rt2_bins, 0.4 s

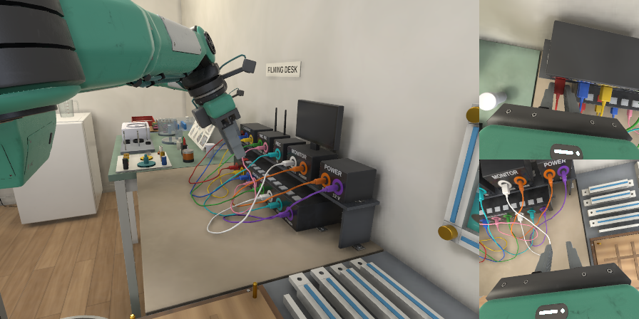R 554 -271 247, 42 0 -91, 0 -100 0, 29. L 769 309 156, 42 -1 -91, -1 -100 0, 20. Camera 360 -805 400, 34 89 -29, 94 -35 1

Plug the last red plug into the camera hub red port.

0 128 128 128 128 128 128 188 128 128 128 128 128 128 170
